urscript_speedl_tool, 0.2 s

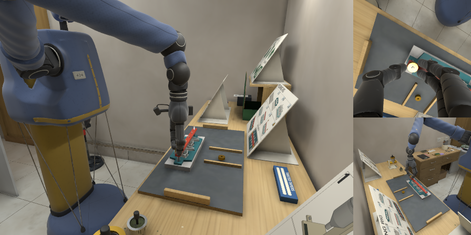R 2 328 661, -1 100 1, -9 -1 100, 26, tips 0 -25 176, 15 23 178, -15 23 178. Base. Camera 428, 0 31 95, 100 2 0

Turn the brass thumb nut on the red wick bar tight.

speedl(in_tool([-0.004, 0.001, -0.003, 0.04, 0.00, -1.88]), a=5)
rq_move(212)
set_thumb([0.000, 0.000, 0.000])
set_index([0.000, 0.000, 0.000])
set_middle([0.000, 0.000, 0.000])
set_base([0.000, 0.000, 0.00])
